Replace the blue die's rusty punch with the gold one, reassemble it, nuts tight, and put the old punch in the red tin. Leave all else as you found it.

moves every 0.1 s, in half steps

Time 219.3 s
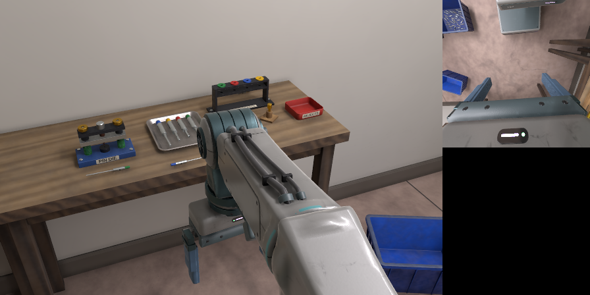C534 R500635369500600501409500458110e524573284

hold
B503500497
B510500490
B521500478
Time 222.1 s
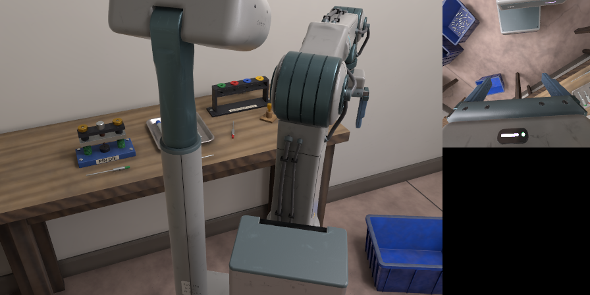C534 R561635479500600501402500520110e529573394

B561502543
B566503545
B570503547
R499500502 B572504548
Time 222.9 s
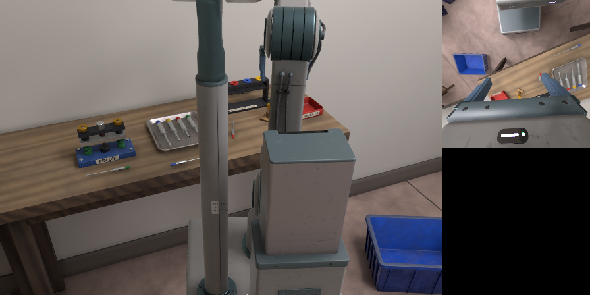C534 R539635541500600501400500495110e531573450

B556503533
B549503529
B541502524
R501500498 B532502516
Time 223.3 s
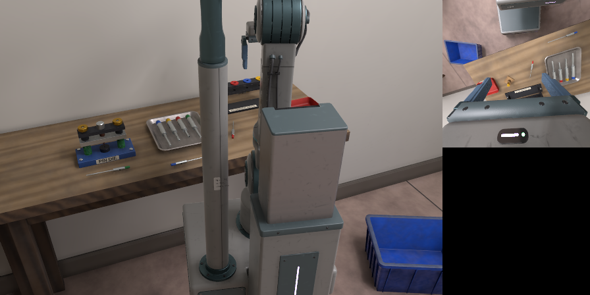C534 R529635561500600501401500486110e528573471

B521501509
B510501505
hold
hold
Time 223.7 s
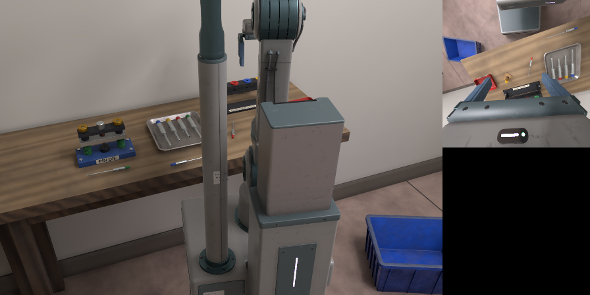C534 R527635565500600501401500485110e526573477

hold
hold
R476506496500510500496 B500500500
R450514492498522499490
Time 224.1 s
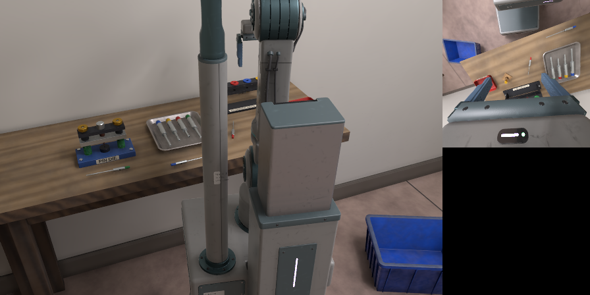C534 R524636564500600501401500490100e526573476

R420522488498534499500
R406526488500544500493
R395528485500548500500
R393528486500548500493
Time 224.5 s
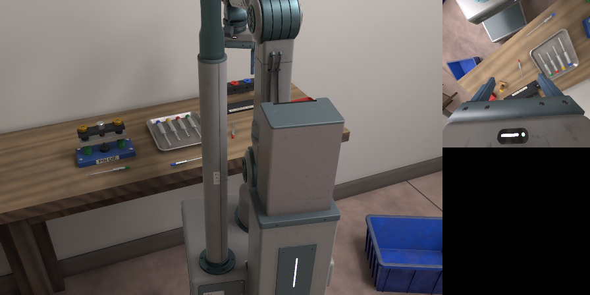C534 R505641561500600500402500521086e525573476

R393530486500548500500
R393530486500548500494
R393530486502548501500
R393528486502548501493
